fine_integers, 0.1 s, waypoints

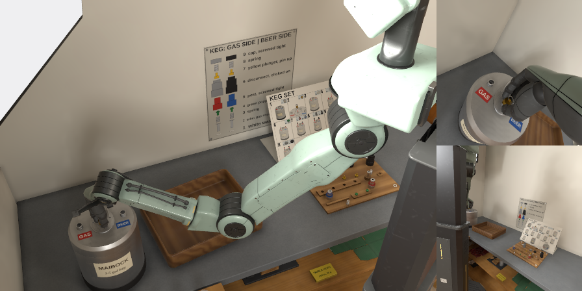R 682 332 1033, 0 1 -100, 94 -33 -1, 12, tips 19 38 148, 31 69 150, 8 69 150, -14 50 71. Base. Camera -234 819 2115, 51 -58 -64, -76 -64 -3
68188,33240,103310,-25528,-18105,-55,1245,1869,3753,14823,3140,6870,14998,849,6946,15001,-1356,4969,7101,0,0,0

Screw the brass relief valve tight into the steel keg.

68181,33328,103376,-29607,-10569,13,87,2105,5104,14463,2936,6238,14800,796,6244,14691,-1356,5059,6843,59,0,1
